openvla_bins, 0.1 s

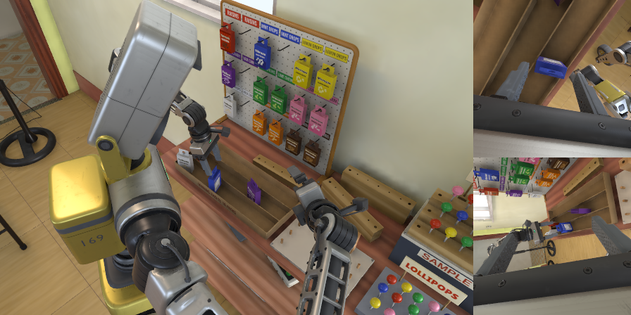R 157 80 837, -11 -28 95, 45 84 30, 110. L -80 25 1219, 25 75 61, -38 65 -65, 66. Base. Camera 1002, -1 -71 -70

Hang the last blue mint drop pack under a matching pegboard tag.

128 128 128 128 128 128 255 129 131 131 128 129 129 154 128 128 128
